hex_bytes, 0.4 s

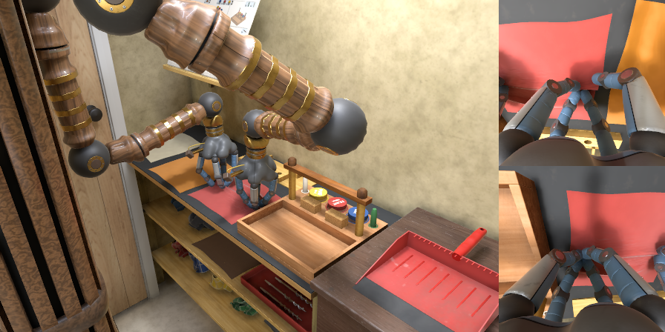R -16 711 1125, -5 100 7, 11 -7 99, 1, tips 0 -8 179, 11 0 179, -1 12 180, -12 4 179. L -130 710 1275, 7 100 -5, -99 7 11, 33, tips 0 40 178, 17 -1 180, 2 -13 180, -10 -2 181. Base. Camera 1531, -2 46 89, 100 5 0

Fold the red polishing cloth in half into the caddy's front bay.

800800800800800800FFF800800800800800800800800800800800800800800800800800800FFF8007157AE6D580273D80493D73191B80270A800800800
